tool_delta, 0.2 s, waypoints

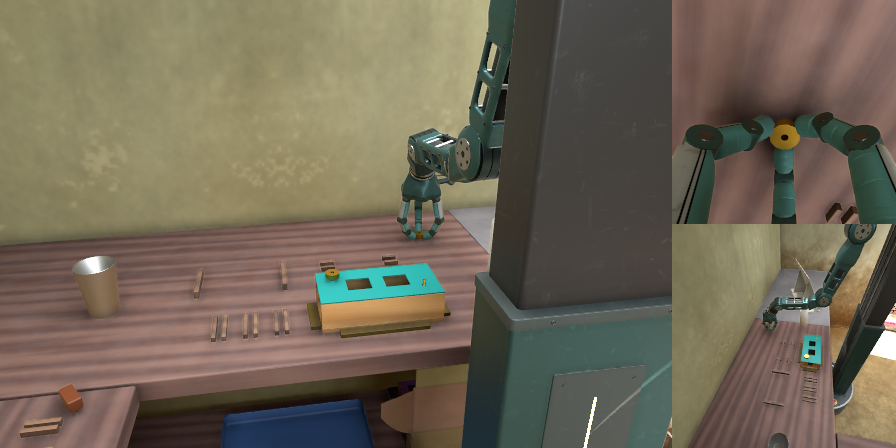R 188 517 1153, 0 100 0, -7 0 -100, 21, tips 0 -19 152, 17 10 152, -16 9 152. Base. Camera 534, -1 39 92, 100 3 0

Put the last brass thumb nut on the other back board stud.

R500500493500500500486t500506497i492495496m508495496 B500500500
